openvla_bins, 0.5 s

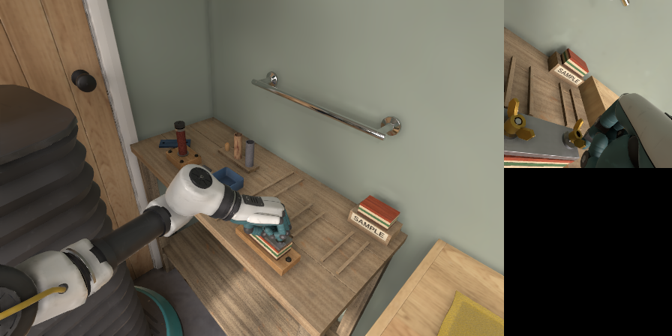R 51 150 618, 33 82 47, 92 -39 2, 0, tips 21 44 80, 16 56 126, 6 43 74, -10 40 66, -22 38 59. Base. Camera 572, 4 -81 -59

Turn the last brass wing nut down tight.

149 118 145 128 129 128 0 128 128 128 129 123 127 128 128 128 128 128 128 128 128 128 128 128 128
